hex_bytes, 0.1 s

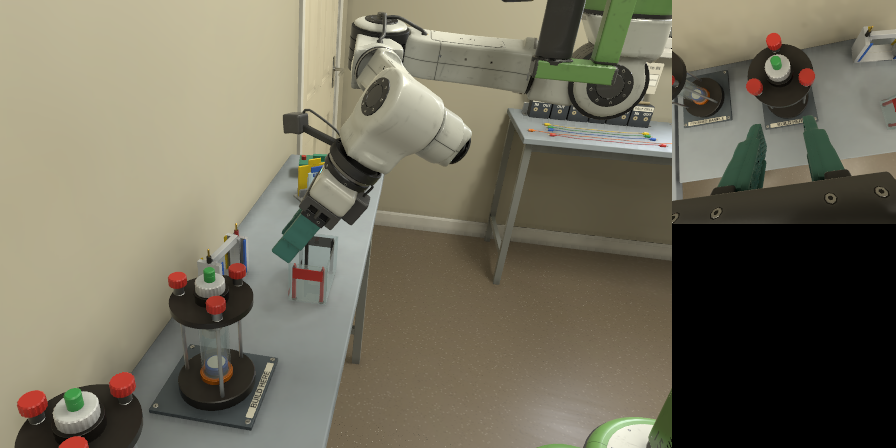R -43 334 585, -54 83 9, 16 0 99, 40. Base. Camera 619, 2 46 89, 100 -5 0

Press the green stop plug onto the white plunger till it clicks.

done
